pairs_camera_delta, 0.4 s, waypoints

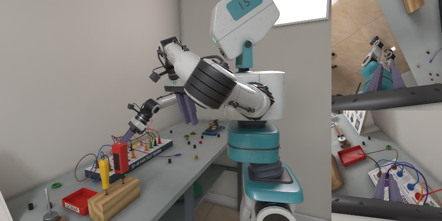R -228 181 1074, -62 78 -10, -31 -13 94, 11. L 90 35 801, 29 90 34, -61 -10 78, 24. Base. Camera 1324, -6 -98 -17

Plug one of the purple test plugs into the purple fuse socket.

R: position x=+0 y=+41 z=+8 rotation rx=+0.5 ry=-0.9 rz=+0.4 grip=-11 | L: position x=+0 y=+0 z=+0 rotation rx=+0.1 ry=+0.0 rz=-0.1 | base forward=+0 left=+0 turn_left=+0.0
